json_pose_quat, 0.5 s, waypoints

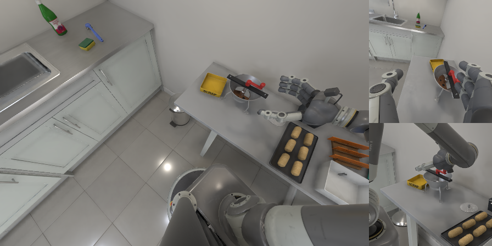R 454 193 1143, -5 92 -40, 98 11 14, 133, tips 0 -80 176, 30 77 178, 0 77 178, -30 77 178. Camera -19 202 1576, 29 32 -90, 74 -67 0
{"arm": {"position": [0.454, 0.193, 1.143], "rotation": [0.366, -0.527, -0.650, -0.407], "gripper": 0.133, "thumb": [0.000, -0.080, 0.176], "index": [0.030, 0.077, 0.178], "middle": [0.000, 0.077, 0.178], "ring": [-0.030, 0.077, 0.178]}}

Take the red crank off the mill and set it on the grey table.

{"arm": {"position": [0.471, 0.213, 1.139], "rotation": [0.341, -0.503, -0.714, -0.347], "gripper": 0.100, "thumb": [0.000, -0.067, 0.175], "index": [0.030, 0.054, 0.178], "middle": [0.000, 0.054, 0.178], "ring": [-0.030, 0.054, 0.178]}}
